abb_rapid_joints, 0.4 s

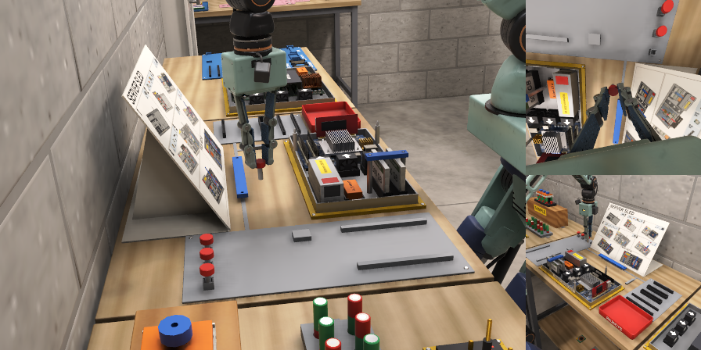R joints 16 38 37 89 -26 60 -82, 565 88 121, 1 0 -100, 94 34 1, 20. Torso joints 370. Base. Camera 632 1080 511, -7 -92 -40, -99 10 -6
MoveAbsJ [16.2,38.5,37.2,89.5,-25.9,60.2,-82.0], vmax, fine, tool0;
g_MoveTo 20.2;
Set_torso [369.6];
Set_base [0.0,0.0,0.0];

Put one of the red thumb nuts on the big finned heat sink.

MoveAbsJ [32.2,28.2,40.9,105.4,-22.3,54.6,-91.3], vmax, fine, tool0;
g_MoveTo 12.4;
